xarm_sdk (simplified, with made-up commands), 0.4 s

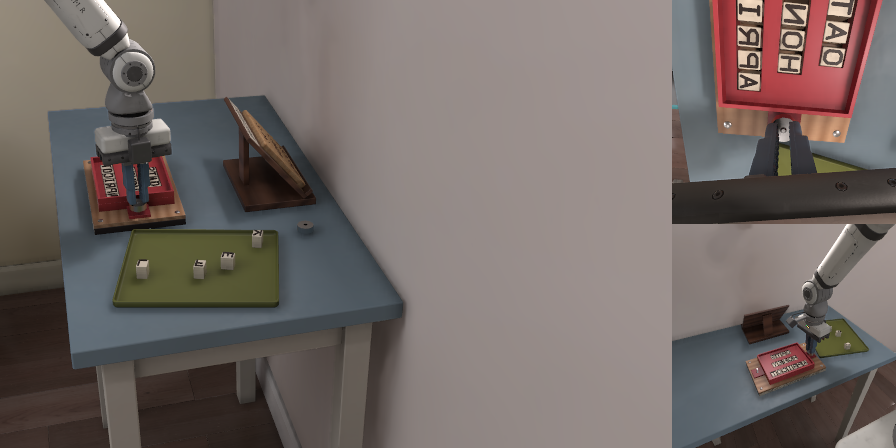R 464 74 914, 0 0 -100, 98 19 0, 10. Base. Camera 368 -1226 1596, 28 82 -49, 95 -30 5
arm.set_servo_cartesian([463.7, 74.3, 914.4, 180.0, 0.0, 100.8])
arm.set_gripper_position(77)
base.move(0.0, 0.0, 0.0)

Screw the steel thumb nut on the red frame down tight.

arm.set_servo_cartesian([463.4, 73.8, 914.1, 180.0, 0.0, 156.1])
